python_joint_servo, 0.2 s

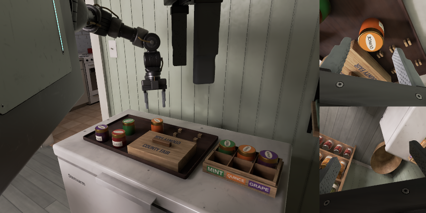R joints 123 3 -83 127 -75 31 -140, 317 -16 418, 0 0 -100, 0 100 0, 110. L joints 77 89 -100 89 -67 12 2, 321 627 133, 1 -21 -98, 100 4 0, 67. Torso joints 882. Camera 250 -279 459, 9 93 -34, 99 -11 -4
right.servo_j([2.154, 0.058, -1.452, 2.216, -1.303, 0.544, -2.442])
right.gripper.move(0.110)
left.servo_j([1.353, 1.554, -1.748, 1.550, -1.168, 0.214, 0.043])
left.gripper.move(0.067)
torso.move(0.882)

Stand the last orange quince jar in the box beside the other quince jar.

right.servo_j([2.154, 0.060, -1.453, 2.216, -1.303, 0.544, -2.444])
left.servo_j([1.319, 1.542, -1.764, 1.620, -1.104, 0.179, 0.119])
